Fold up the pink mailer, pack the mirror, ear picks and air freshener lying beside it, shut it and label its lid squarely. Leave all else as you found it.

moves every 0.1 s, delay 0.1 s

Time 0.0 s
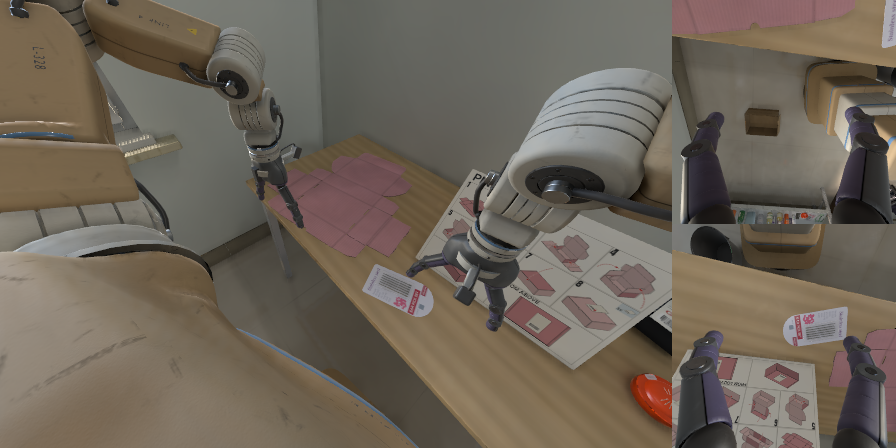C547 R553597301500600500424500565126t500426646i500574647e580515255 L468600358500600500576500435126t500575646i500426647e423505339 E541547

R500499498 L500498498
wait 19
R500501498 L500501499
R500507498e500515503 L500507499e505503499
R500514498e502528504 L500514498e506507497
R501521498e502532504 L500520498e506513498
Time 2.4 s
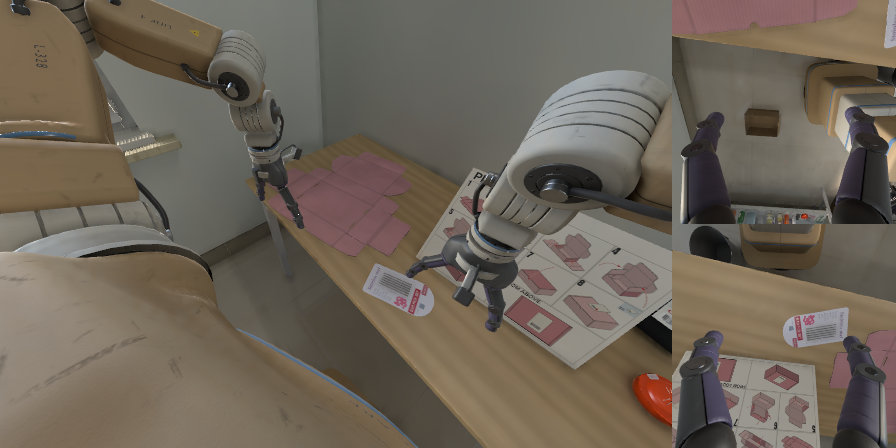C547 R553598301500600500424500565126t500426646i500574647e581515256 L468600359500600500576500435126t500575646i500426647e424503338 E541547

R501526498e501531504 L500525498e506517501
R500523498e499526503 L500523498e505518501
R499519498e499521502 L500519498e503518500
R499519498e499520501 L499518498e503518500
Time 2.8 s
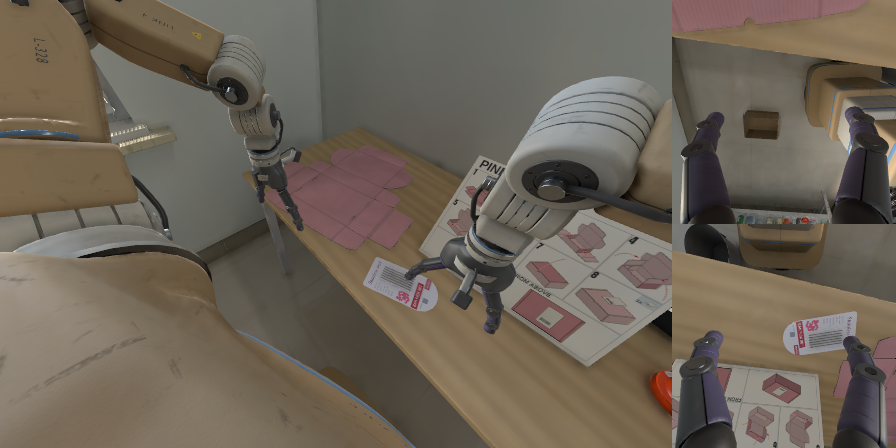C547 R553599300500600500424500565126t500426646i500574647e581519256 L467602358500600500576500435126t500575646i500426647e425501337 E541547

R500518498e499520501 L500518499e503518500
R500519498e499521501 L501518499e504519501
R501518498e499520501 L500518498e503518500
R500516498e499519501 L500516498e503517499
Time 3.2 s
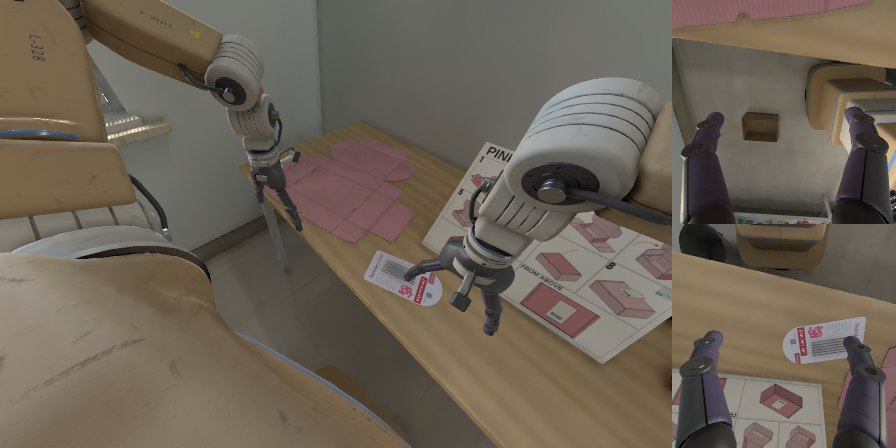C547 R552599300500600500424500565126t500426646i500574647e581519256 L467602357500600500576500435126t500575646i500426647e425499337 E541547

R500513498e499517501 L500512498e502515498
L500504499e502507498
hold
hold
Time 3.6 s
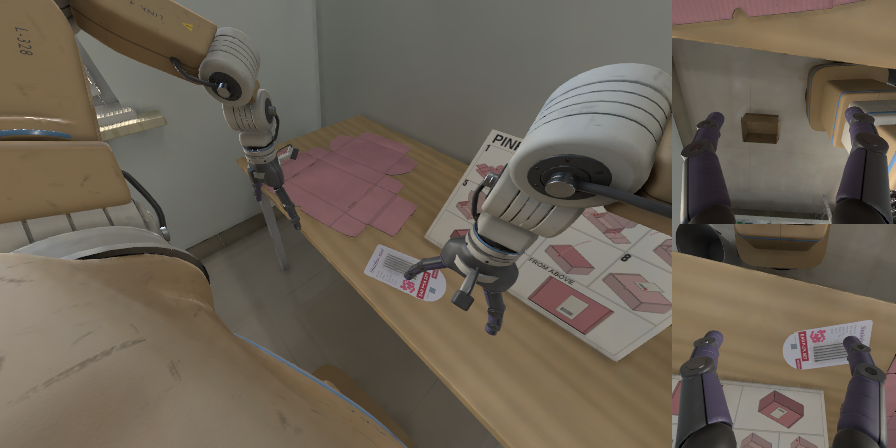C547 R552597299500600500424500565126t500426646i500574647e581518256 L466599357500600500576500435126t500575646i500426647e425498335 E541547

hold
hold
hold
L500499498500499500500
L498498499500497499500
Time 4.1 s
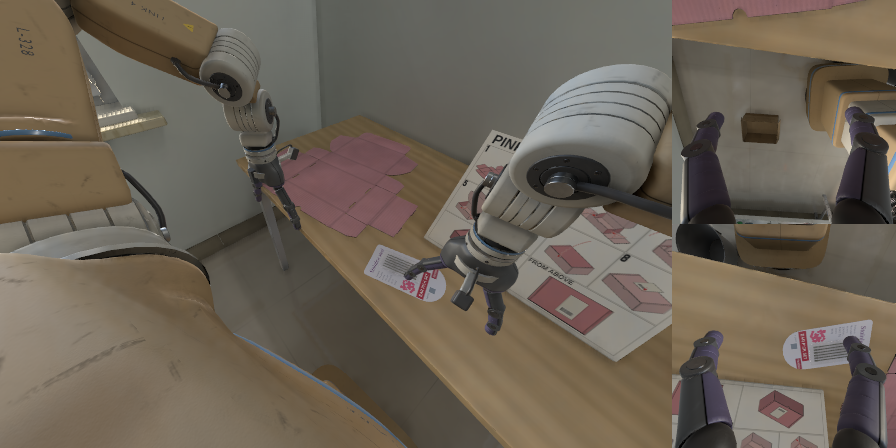C547 R552597299500600500424500565126t500426646i500574647e581518256 L466600357500600500576500436126t500575646i500426647e425498335 E541547

L496497500500493499500
L494497501500489498500
L492496501500485497500e487503495
L491496500500481496500e484504494
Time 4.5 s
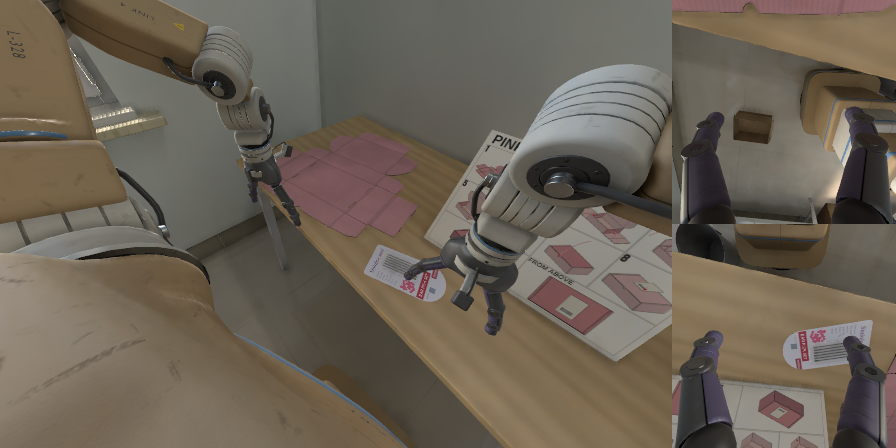C547 R552597299500600500424500565126t500426646i500574647e581518256 L464599358504600500586497449126t500575646i500426647e420499333 E541547

L491497500499478495500e481507494
L491498499497475494500e479511494
L492500497495472493500e477515493
L494502496494469492500e476519493
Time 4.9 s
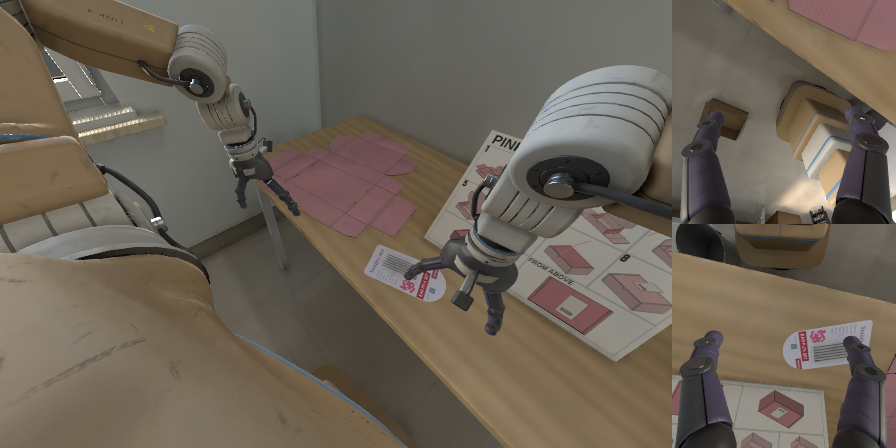C547 R552597299500600500424500565126t500426646i500574647e581519256 L461599358512599499597488479126t500575646i500426647e413502331 E541547

L498504494492469491500
L503505491489468490500
L509507489487469490500e482529498
L515508486484468490500e484535500
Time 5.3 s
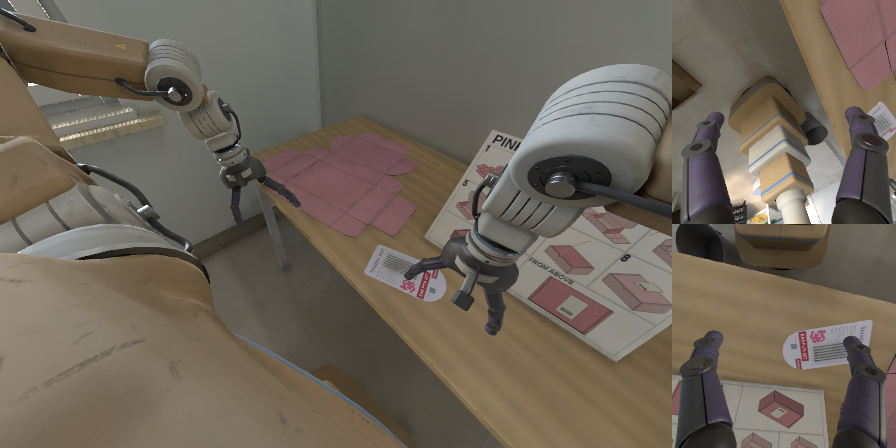C547 R552597299500600500424500565126t500426646i500574647e581519256 L461601355528596494592475529126t500575646i500426647e403511327 E541547

L521508484482470491500e489538503
L528507482479472492500e496540508
L534505480477474493500e501539511
L540503479476476494500e507538514
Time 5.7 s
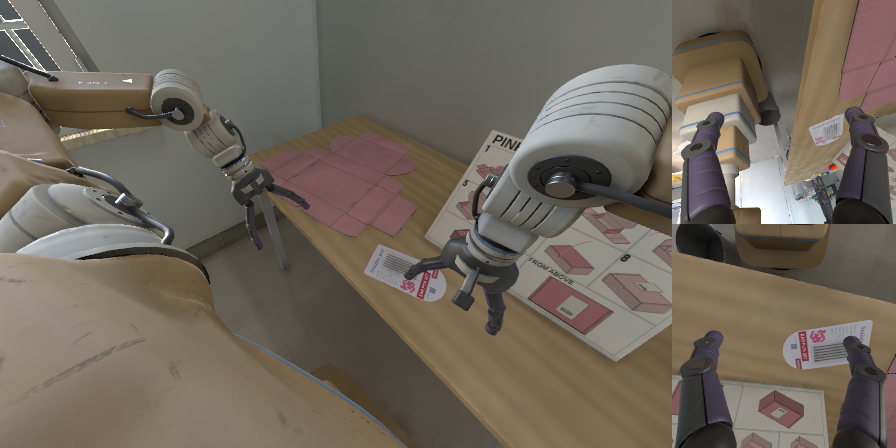C547 R552597299500600500424500565126t500426646i500574647e581519256 L472605349546587483566480572126t500575646i500426647e397527328 E541547

L542499477476480497500
L543495476476483500500e520529520
L543493474476486503500e526522522
L540490475479488506500e531515524
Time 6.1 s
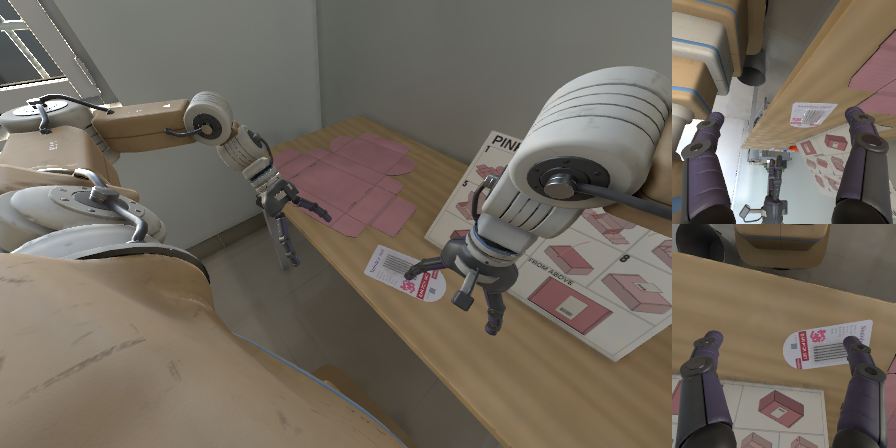C547 R552597299500600500424500565126t500426646i500574647e581519256 L492605339555577468541509591126t500575646i500426647e403542335 E541547

L537487476481489509500e534507524
L533487476484491512500e536498521
L526487479487491515500e537490520
L521487482490491517500e538484518
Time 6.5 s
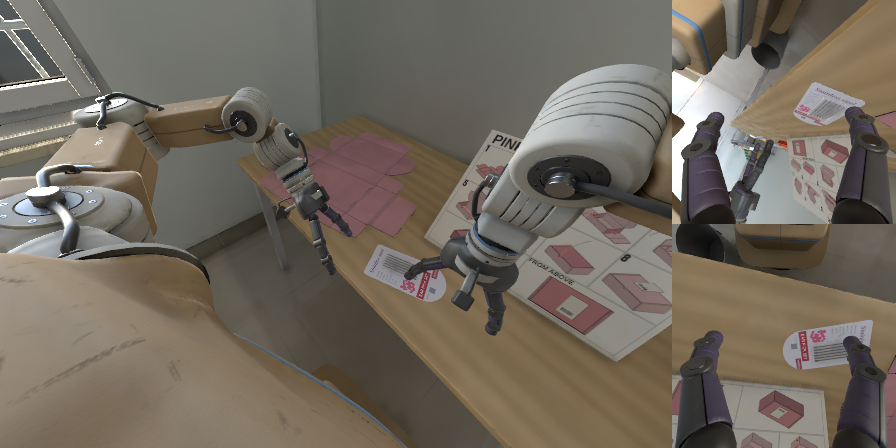C547 R552597299500600500424500565126t500426646i500574647e581518256 L507600328549575455523538589126t500575646i500426647e417545345 E541547

L517488486494490519500e538475515
L511490491498489520500e536471510
L506490496501487520500e533468505
L503490501504486519500e528464502
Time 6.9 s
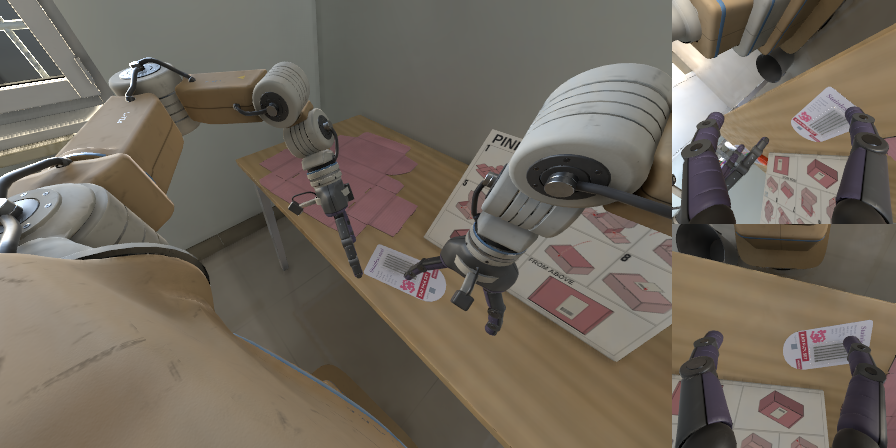C547 R552597299500600500424500565126t500426646i500574647e581519256 L512596323533583456495548588126t500575646i500426647e433535351 E541547

L500490505506485517500e524466498
L497489509508484516500e521464494
L495489511509483515500e518466492
L495488513509483513500e517468490
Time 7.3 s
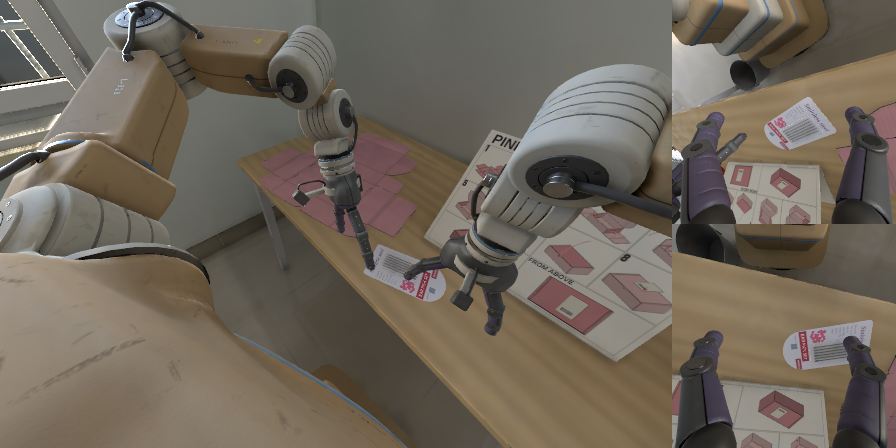C547 R552597299500600500424500565126t500426646i500574647e581518256 L511591328518595473459532586126t500575646i500426647e445515349 E541547

L494488514509485510500e513473490
L494488513509486508500e510475489
L494489512508487507500e508478489
L494490510507489505500e507484491
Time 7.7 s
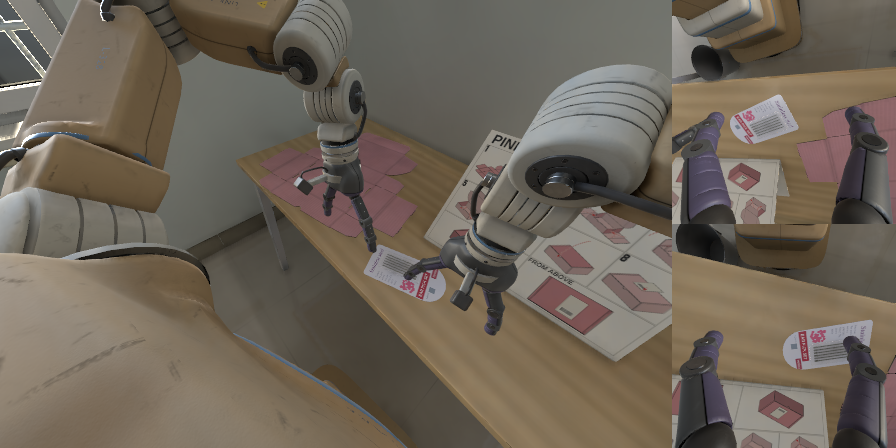C547 R552597299500600500424500565126t500426646i500574647e581518256 L508587335509599488438515577126t500575646i500426647e449504345 E541547

L496491507506492504500e505487493
L497493505504494503500e505491495
L498496502502497501500e503496497
hold
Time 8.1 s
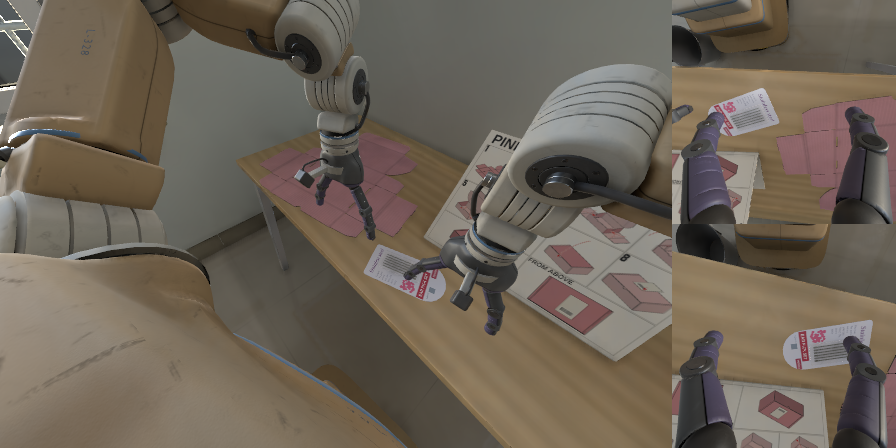C547 R552597299500600500424500565126t500426646i500574647e581519256 L507585338506600495430508571126t500575646i500426647e450500342 E541547

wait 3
L500498498
L500497497
hold
hold
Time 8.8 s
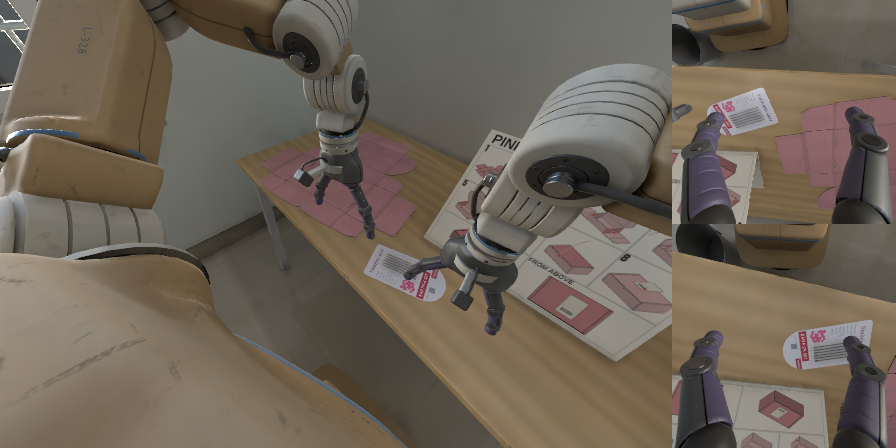C547 R552597299500600500424500565126t500426646i500574647e581518256 L506584338506600495430507571126t500575646i500426647e449500342 E541547

hold
R517495484501499500500t500510500i500490500e522491488
R535491469501498501500t500512500i500488500e542479473
R542489462501498502500t500511500i500489500e545473464
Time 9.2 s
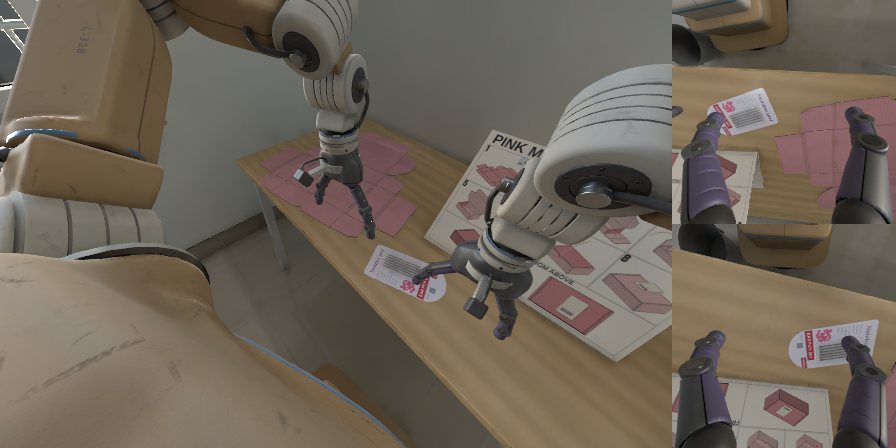C547 R560595293500600501423499564115t500434647i500565647e590514250 L507584338506600495430508571126t500575646i500426647e450500342 E541547

R541489462501498502500t500508499i500490499e537474461
R540489463t500506500i500489500e535482460
R539489464500498501500t500505500i500489500e530485459
R539489465500498501500t500506500i500488500e526486457
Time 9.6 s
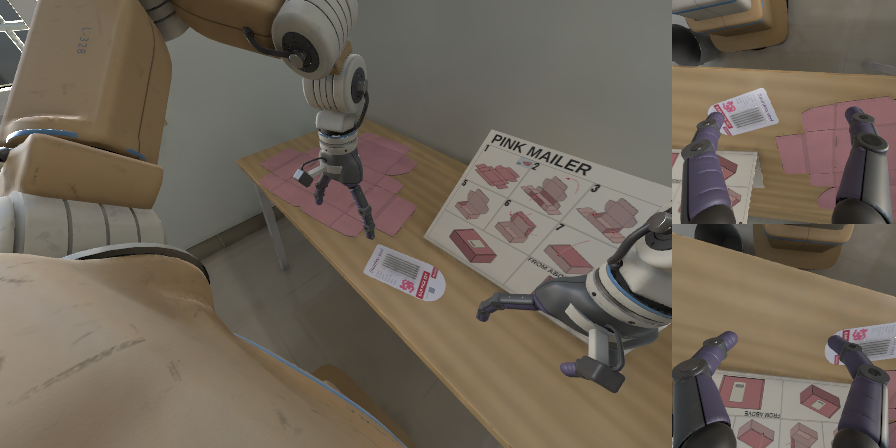C547 R575592280498600503422497562096t500442646i500554647e603506237 L506584338506600495430508571126t500575646i500426647e449500342 E541547

R540490465500498501500t500507500i500489497e526492455
R540490465501498501500t500508500i500489492e523497455
R541489464501498501500t500508500i500488486e520499454 L501499498
R541489464t500508498i500488487e517502454
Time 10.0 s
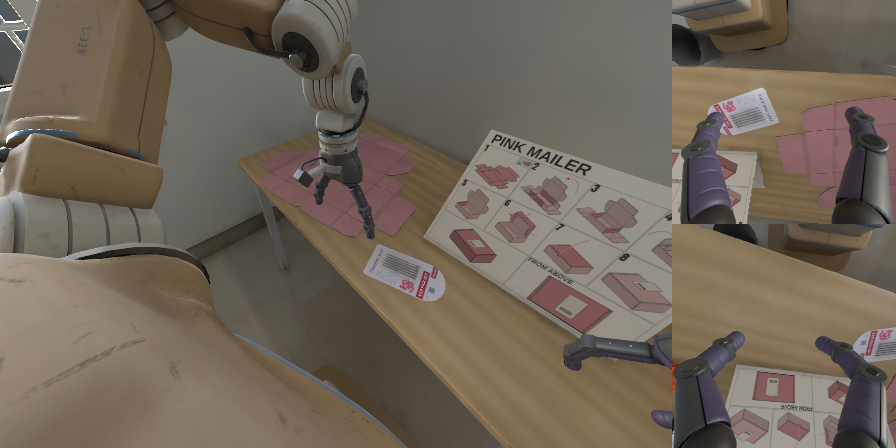C547 R593587265496600504420494559072t500451646i500539642e615502216 L506584338506600495430508571126t500575646i500426647e449500342 E541547

R538490466500499501500t500508494i500496493e512503459
R521494479t500508491i500497496
Rt500510488i500498498
R500499500t500512493i500496498
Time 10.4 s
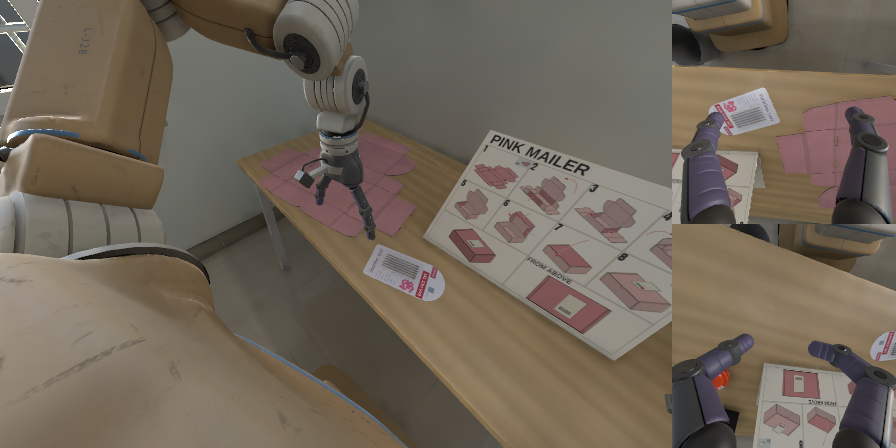C547 R605585254494600505419492558053t500462639i500531631e620503199 L507585338506600495430507571126t500575646i500426647e449500343 E541547

Rt500515497i500481492
Rt500497501i500499500
Rt500496496
R499498499t500496496 L499498499
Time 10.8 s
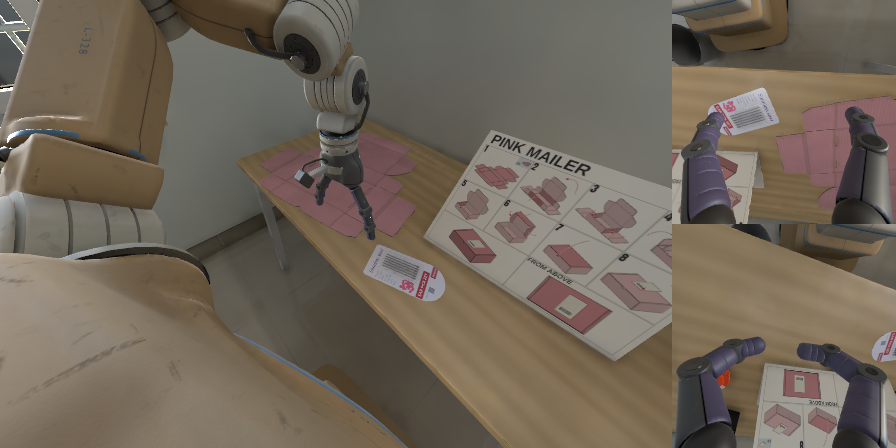C547 R605585254494600504419493558039t500468634i500524629e620503199 L507585338506600495430507571126t500575646i500426647e449500342 E541547

R499497498t500502497i500503501 L498498500
Rt500502499i500502501
L499499499
hold
Ri500501500
E492500
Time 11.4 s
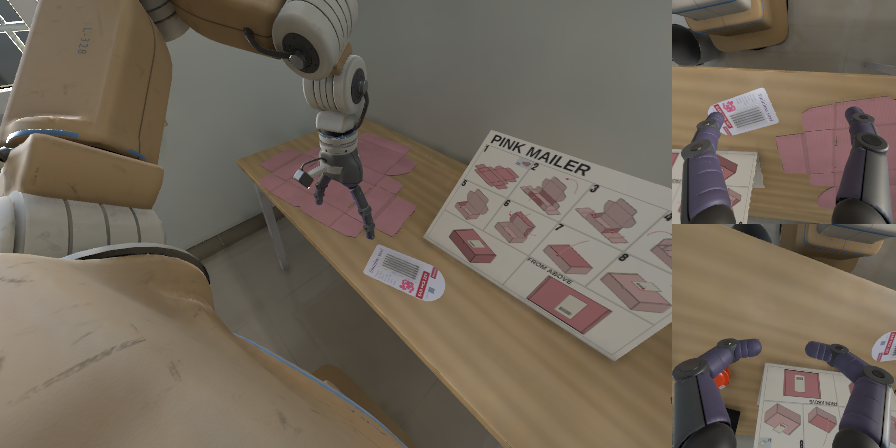C547 R605584254494600504419493558042t500470630i500529631e620503199 L506585338506600495430507571126t500575646i500426647e449500342 E541547

E469501
E436503
E404504
R499499499 E385505
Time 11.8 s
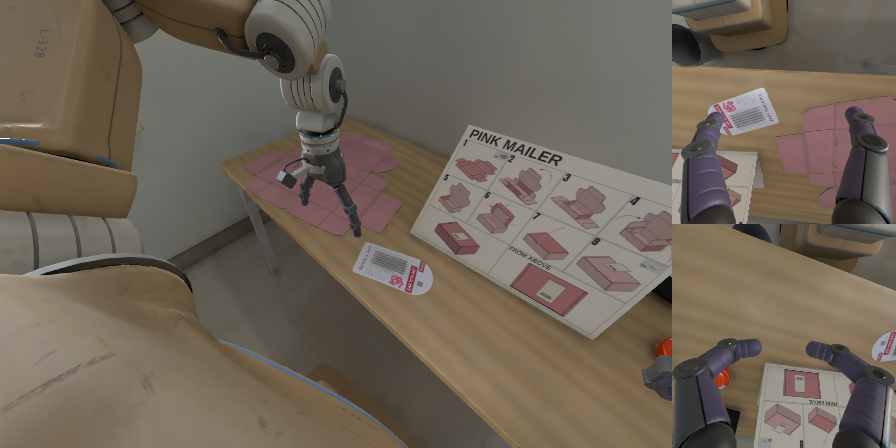C547 R601584270494600503411493544043t500470630i500529631e625503218 L490584338506600496420507559126t500575646i500426647e433500332 E532548

E384505
E402504
E434503
hold
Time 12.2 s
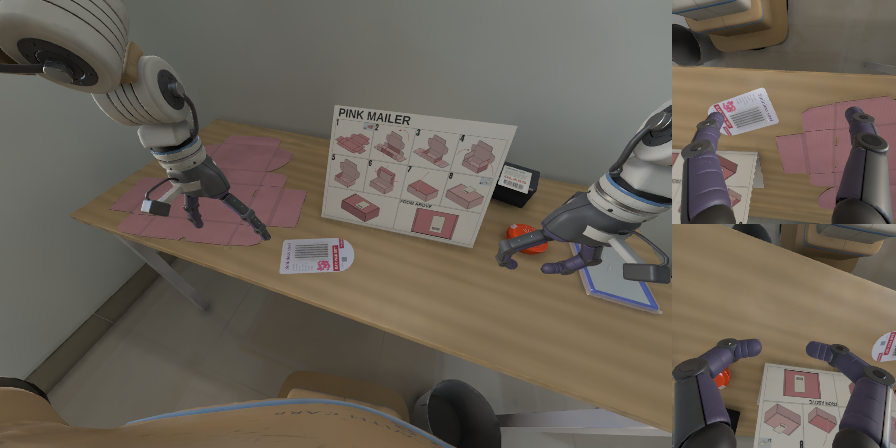C549 R578584308493600500400493503043t500470630i500529631e621503270 L448584322507600499402507520126t500575646i500426647e399500294 E507549

hold
hold
hold
hold
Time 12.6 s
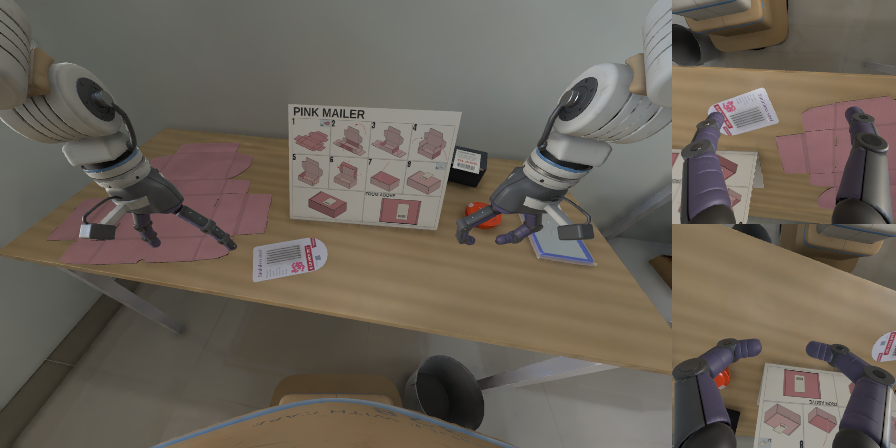C549 R568584316493600500401493491043t500470630i500529631e616503284 L438584315507600500401507508126t500575646i500426647e392499281 E500549

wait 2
B501503499
B503511497
B507520495
B510530492
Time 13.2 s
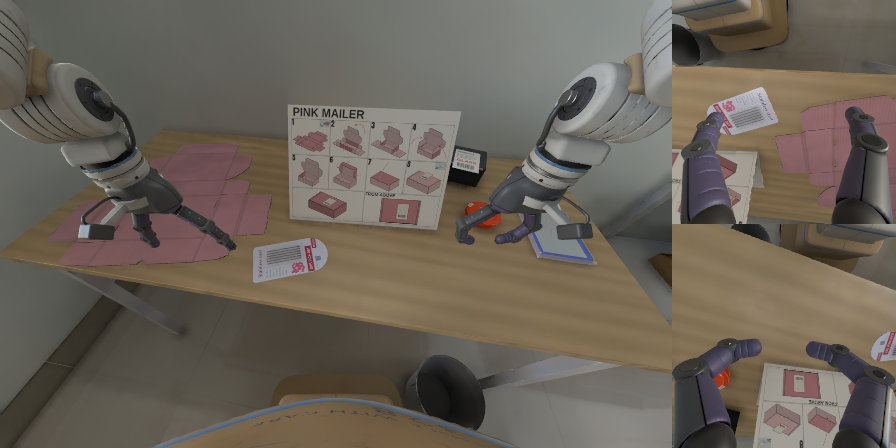C549 R568584316492600500401492491043t500470630i500529631e615503284 L438584315507600500401507508126t500575646i500426647e391499281 E500549

L497500500500499500500 B513538490
B515546488
L499499499500500500500 B517552486
B520558484
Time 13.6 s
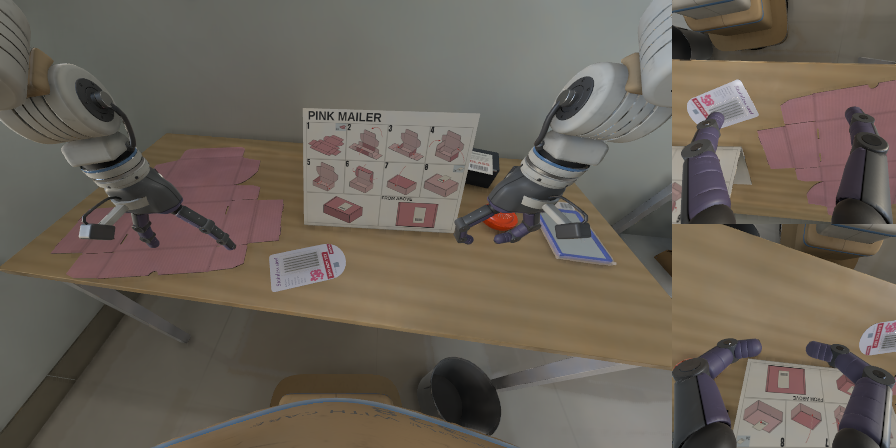C549 R568584316493600500401493491043t500470630i500529631e612503285 L438584315507600500401507508126t500575646i500426647e389499283 E500549

B521561484
B521563483
B521563483
B522564483
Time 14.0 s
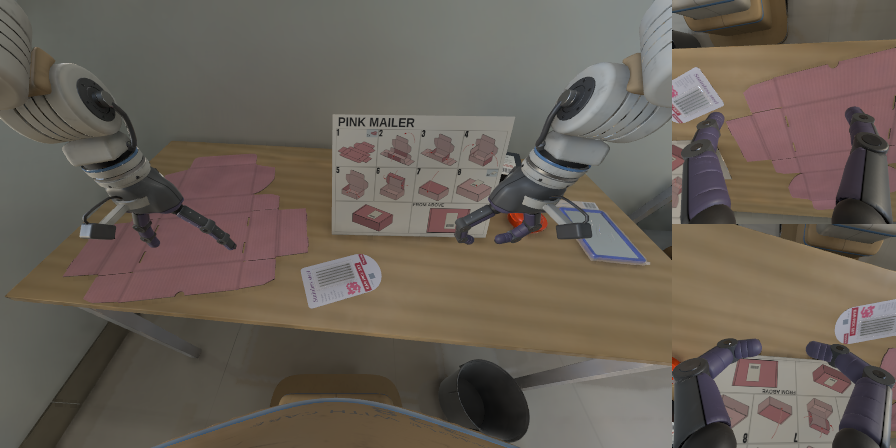C549 R568584316493600500401493491043t500470630i500529631e616503284 L438584315507600500401507508126t500575646i500426647e393499281 E500549

B521560484
B519556485
B517550487
R502499498 B515545488
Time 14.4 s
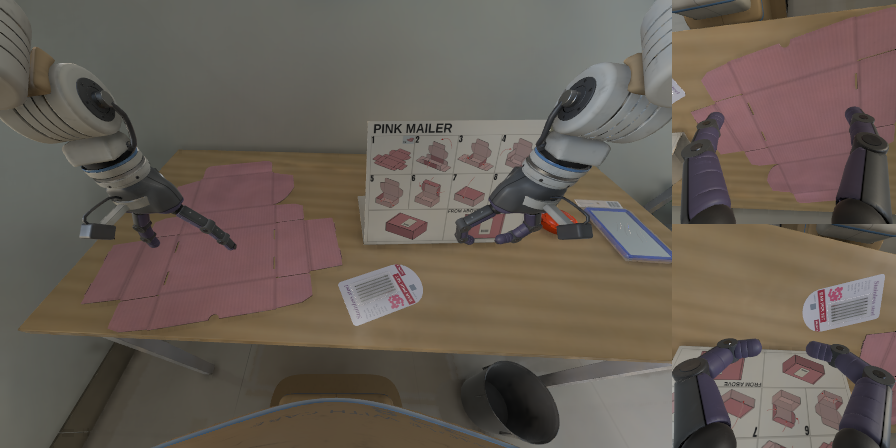C549 R568584316493600500401493491043t500470630i500529631e614503284 L438584315507600500401507508126t500575646i500426647e390499282 E500549

B512537490
B510530492
B507519495
B503509498
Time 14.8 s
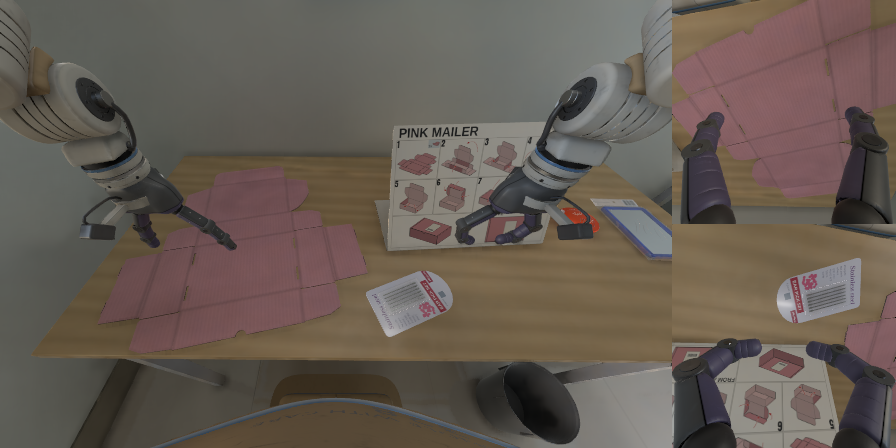C549 R569584316493600500401493491043t500470630i500529631e617503284 L439584315507600500401507508126t500575646i500426647e393499281 E500549

B500506500
B497513502
B495525504
B494537506
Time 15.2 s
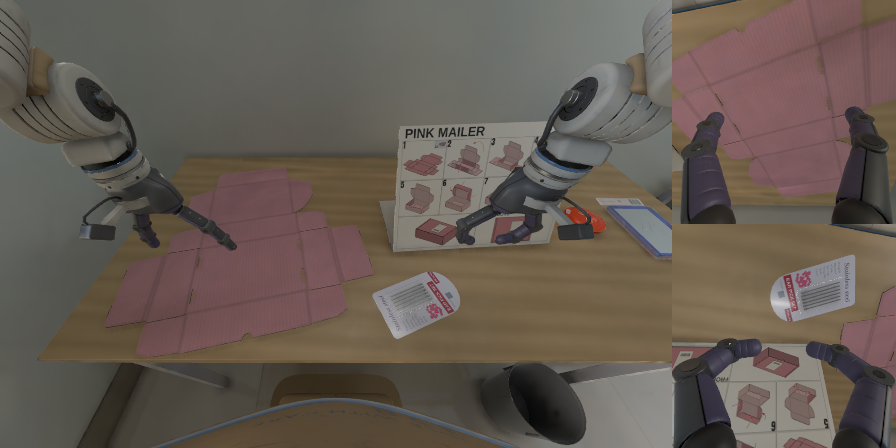C549 R568584316492600500401492491043t500470630i500529631e614503284 L438584315507600500401506508126t500575646i500426647e391499280 E500549

B492547507
B491554508
B490559510
B490558510
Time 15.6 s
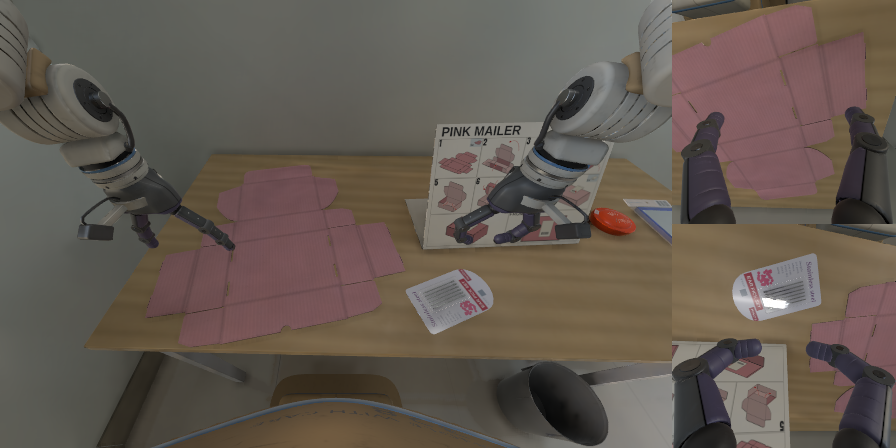C549 R568584316493600500401493491043t500470630i500529631e615502284 L438584315507600500401507508126t500575646i500426647e392500280 E500549

B490556509
B491552508
B492544507
B494534506
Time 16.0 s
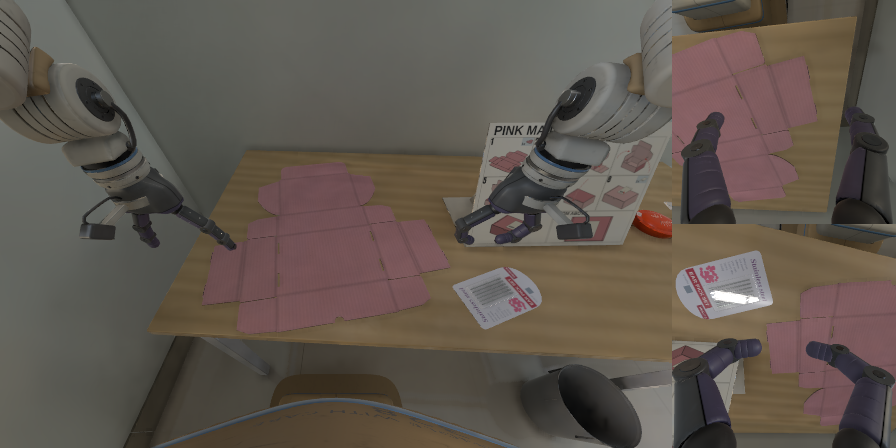C549 R568584316493600500401493491043t500470630i500529631e616503284 L438584315507600500401507508126t500575646i500426647e393499281 E500549

B496521504
B499508502
hold
hold
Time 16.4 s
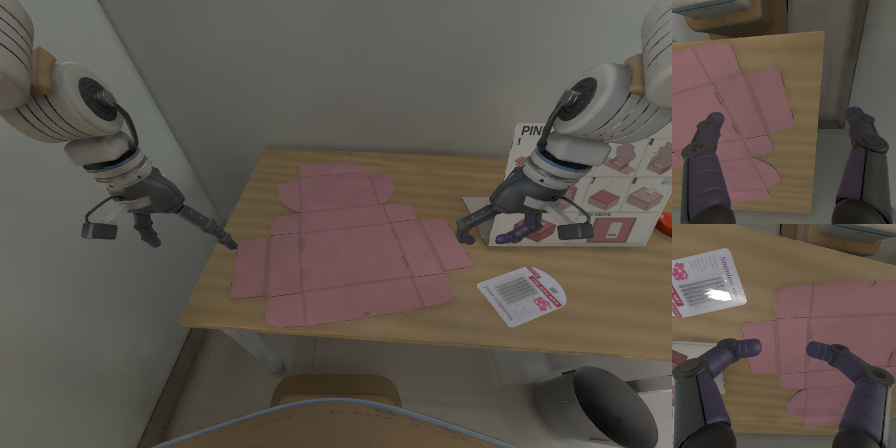C549 R569584316493600500401493491043t500470630i500529631e617503284 L439584315507600500401507508126t500575646i500426647e394499282 E500549

hold
hold
L517514508501516501500
R501499499 L537529517501533502500
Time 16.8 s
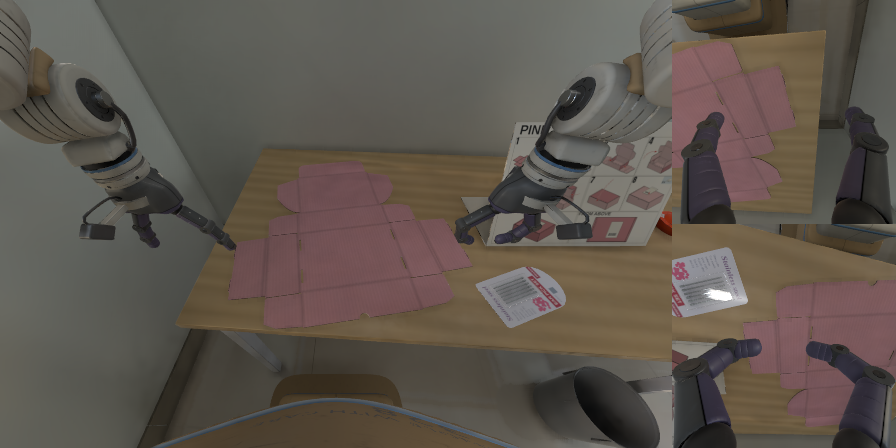C549 R568584316493600500401493491043t500470630i500529631e616503284 L439585316507600500401507511126t500575646i500426647e396500284 E500549

L544533520501538503500
L545534520502540502500
L544535519502540502500e554515527
L541535519502538502500
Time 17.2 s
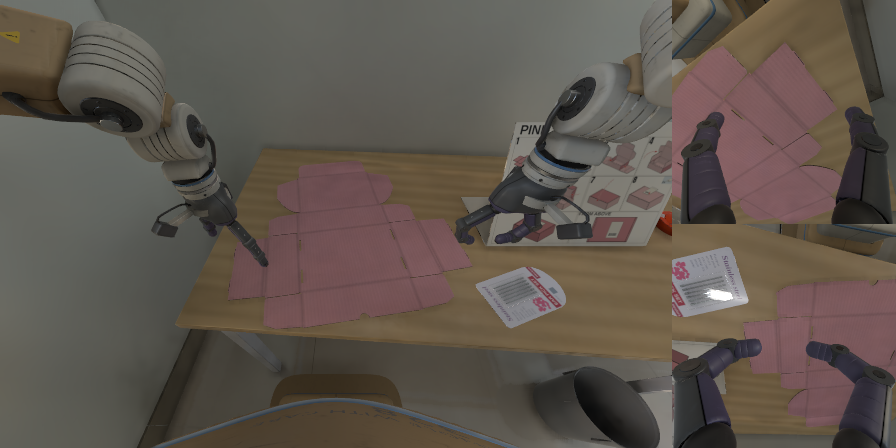C549 R568584316493600500401493491043t500470630i500529631e616503284 L455598324503600498418503557126t500575646i500426647e411505296 E500549

L534536515502531501500
L523534510502521500500
L511521505502511500500
L503507501
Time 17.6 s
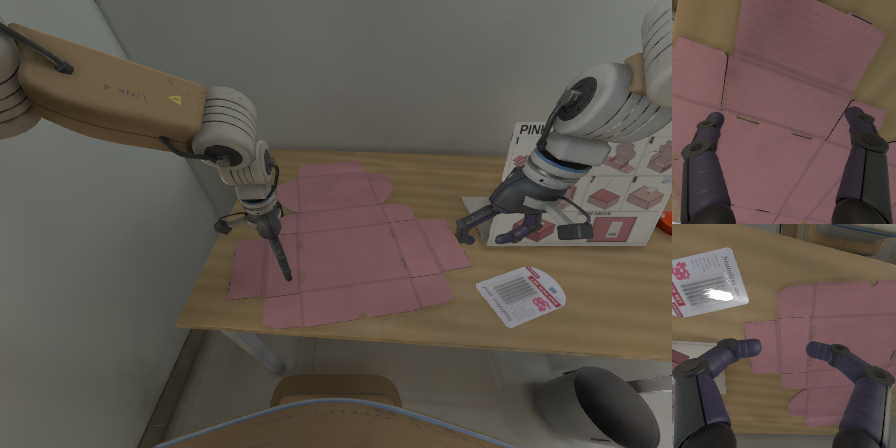C549 R568584316493600500401493491043t500470630i500529631e616503284 L470615331499600499453501588126t500575646i500426647e432515304 E500549

hold
hold
hold
hold
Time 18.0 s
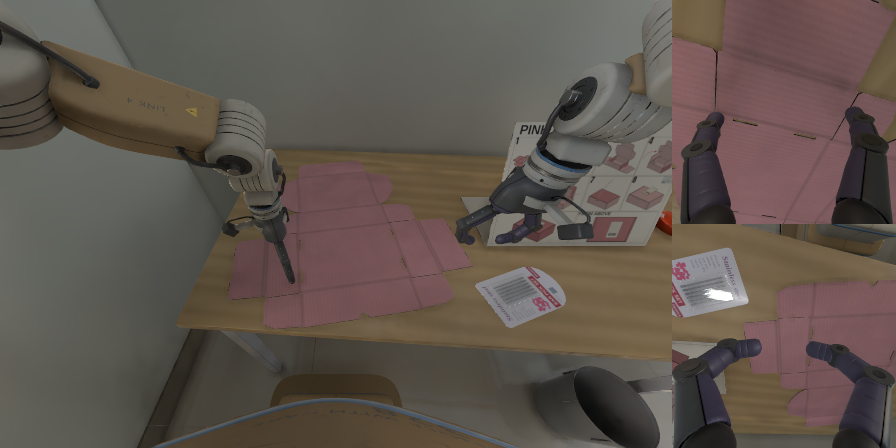C549 R568584316493600500401493491043t500470630i500529631e616503284 L470616331500600500455500589126t500575646i500426647e432515304 E500549

L498499499
L497499500
L498499500
hold
hold
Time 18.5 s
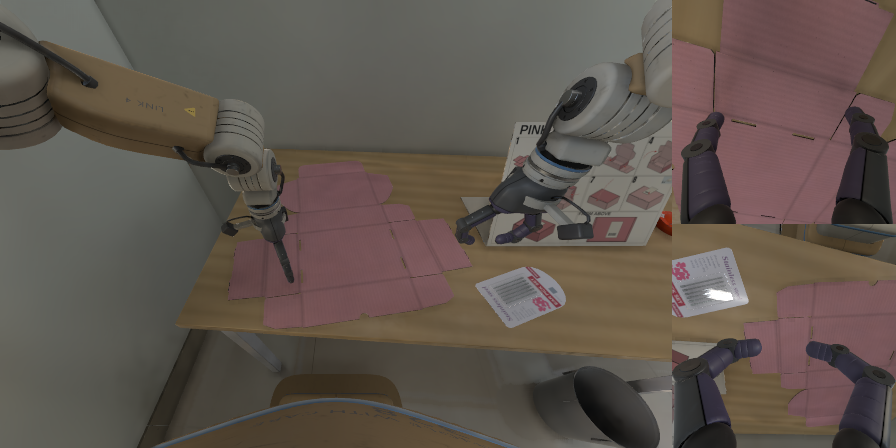C549 R568584316493600500401493491043t500470630i500529631e616503284 L470616331500600500455500589126t500575646i500426647e432515304 E500549

L499509498
L499519498e500522507
L500519499e500521506
L498515499
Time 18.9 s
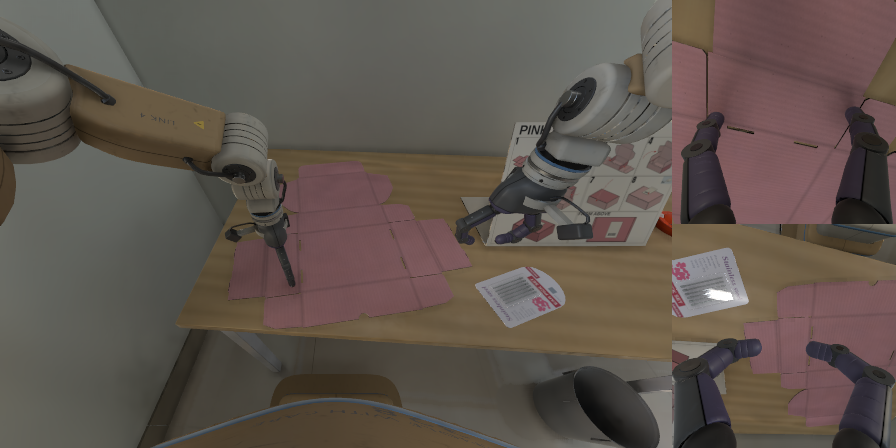C549 R568584316493600500401493491043t500470630i500529631e616503284 L470622331500600500454500589126t500575646i500426647e432519306 E500549

L494508500500502500500
L488504501500505500500e491508502
L479504505500508500500i500502501e484507501
L472504507499511500500e480507500
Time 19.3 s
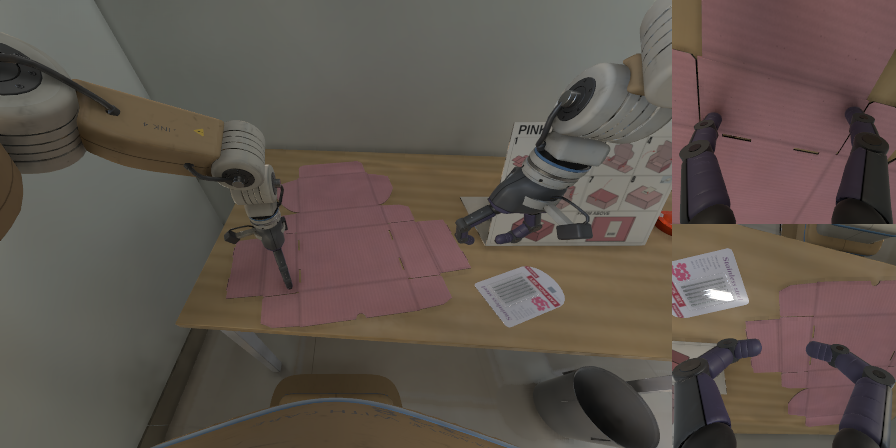C549 R568584316493600500401493491043t500470630i500529631e615503285 L466624333500600501461499592126t500575646i500423645e427523307 E500549

L470504507499512500500i500504502e479510500
L471504506499512500500i500505502
L477504504499510500500
L484504503500507501500i500505502
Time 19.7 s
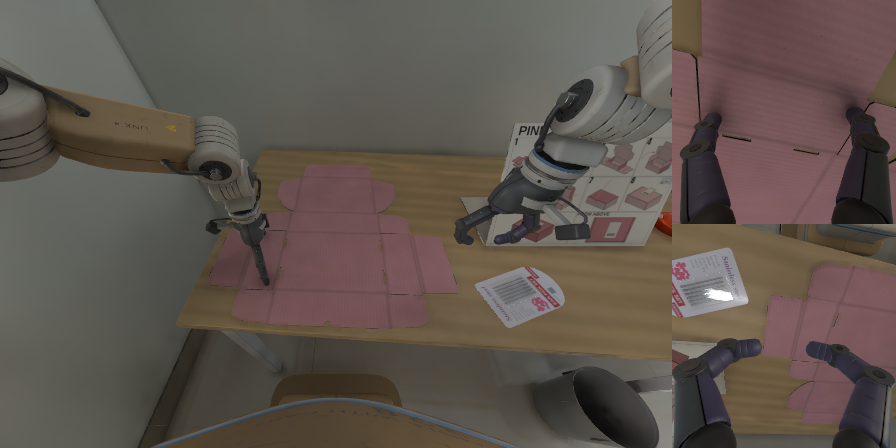C549 R568585316493600500401493491043t500470630i500529631e615503285 L456624336501600500475500597126t500576646i500424646e421524306 E500549

L490504501500503501500i500506502
L495503499t500499501e498508501
L496501499i500507503
L496498499t500498501i500507503
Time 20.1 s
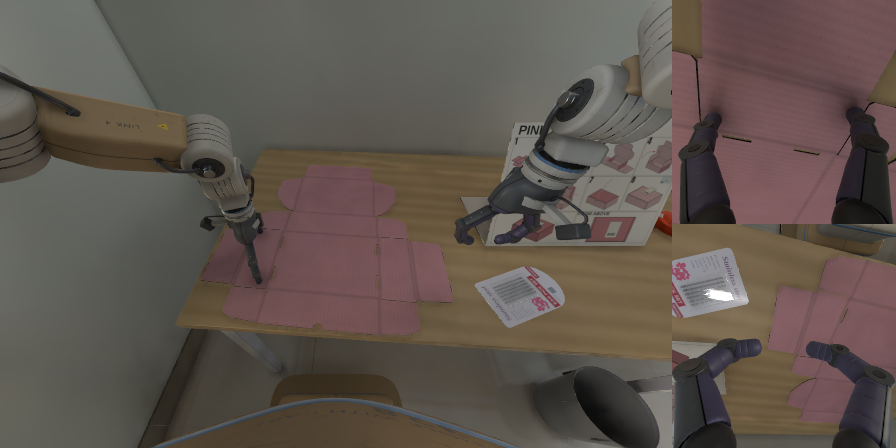C549 R568584316493600500401493491043t500470630i500529631e615503285 L454623337500600500480500598126t500575646i500424645e418524306 E500549

L497494499i500507503
L499489498i500507503
L500483498i500503501
L500480498t500501500i500497499
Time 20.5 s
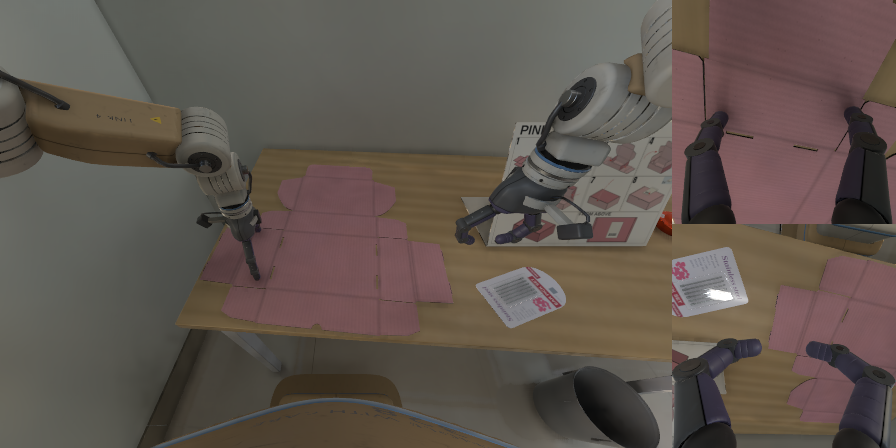C549 R568584316493600500401493491043t500470630i500529631e616503284 L453619336500600500479500598126t500573647i500431649e418522304 E500549

L500485499
Lt500501499i500496498
hold
L499499499
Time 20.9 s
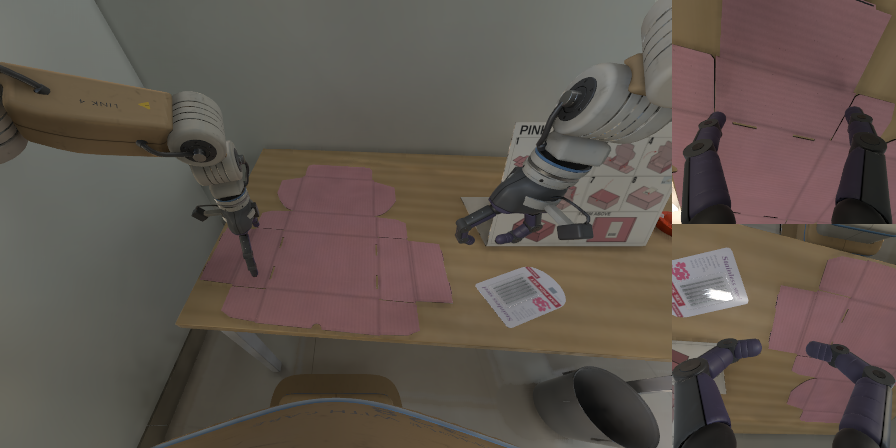C549 R568584316493600500401493491043t500470630i500529631e616503284 L453616337500600500479500598126t500575646i500427647e417520304 E500549

R499500500 L499499499t500495500i500505500
R497503504501501500500 L498499503500495498500t500487500i500512500
R495507509502501501500 L498499507501490497500i500512500
R494509512503501501500 L498499508501489497500t500490500i500511500
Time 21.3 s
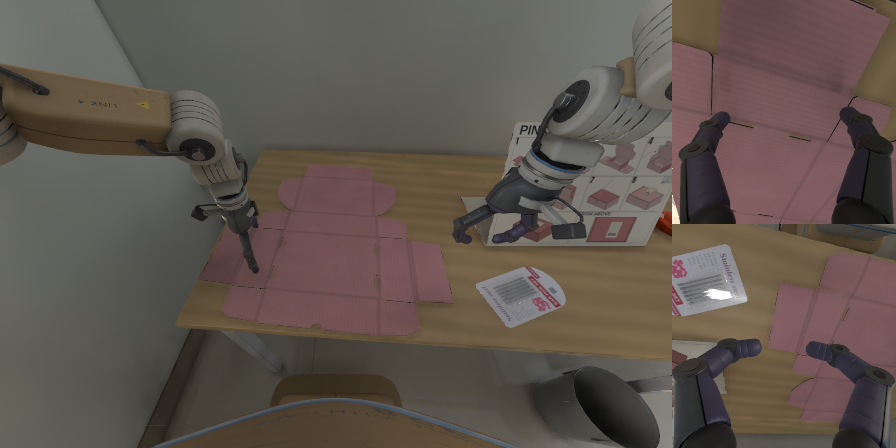C549 R568585318493600501401493492043t500470630i500529631e615503285 L453616338501600500474500597114t500566646i500435647e417520304 E500549

R494509512503502501500 L498499508501489497500t500493500i500511500
R494508511503502501500 L497498508501488497500t500495500i500511500
R494508512503502501500 L497498509501488497500t500495500i500511500
R494508512503501500500 L498499508501489497500t500494500i500511497
